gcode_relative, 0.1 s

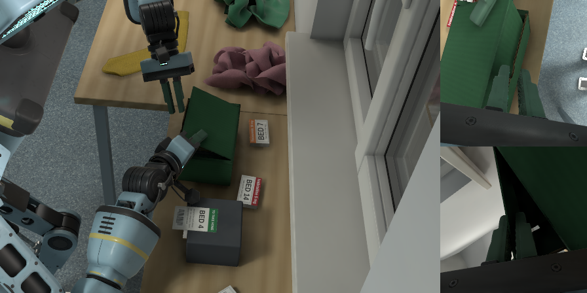R 478 83 113, 48 86 -18, -38 1 -92, 7. L 418 158 129, 26 -50 -82, -95 2 -31, 13. Base. Camera 499 -869 1070, 2 70 -72, 100 4 6

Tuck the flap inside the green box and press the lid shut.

T1 G91 G1 X0.0 Y0.0 Z0.0 A0.0 B0.0 C0.0 S0.0
T2 G91 G1 X8.6 Y-0.1 Z8.6
